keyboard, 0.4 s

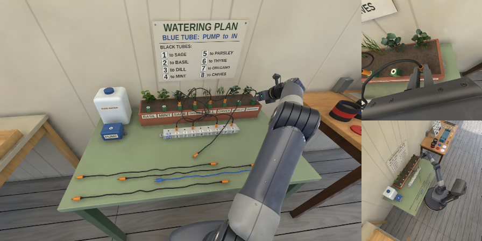R 444 464 725, -22 69 69, 95 1 30, 11. Base. Head -6 41. Camera 609, 0 66 75, 100 0 0

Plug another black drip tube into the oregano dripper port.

> d1 r1 z14
